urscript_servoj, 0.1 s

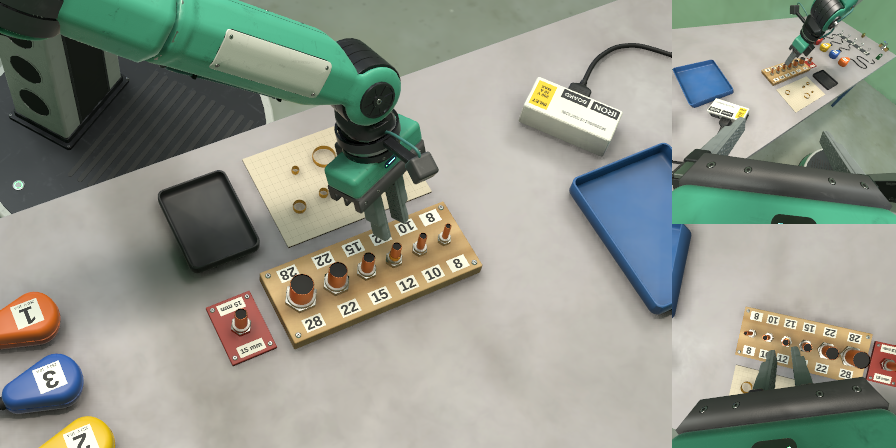R joints -59 142 35 102 -94 44 74, 654 -300 86, 34 -7 -94, -21 -98 -1, 22. L joints 48 30 -25 108 -94 87 -23, 585 99 240, 12 -78 -61, -98 -20 5, 110. Torso joints 640. Camera 859 -941 1190, -20 47 -86, 87 49 7
servoj([-1.0336, 2.4818, 0.6041, 1.7860, -1.6407, 0.7689, 1.2931]) # right
rq_move(205) # right
servoj([0.8291, 0.5219, -0.4416, 1.8888, -1.6388, 1.5238, -0.3982]) # left
rq_move(0) # left
set_torso([0.640])

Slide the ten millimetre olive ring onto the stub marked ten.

servoj([-0.9635, 2.4406, 0.5851, 1.9573, -1.7247, 0.7804, 1.3549]) # right
servoj([0.8302, 0.5217, -0.4420, 1.8876, -1.6392, 1.5243, -0.3979]) # left
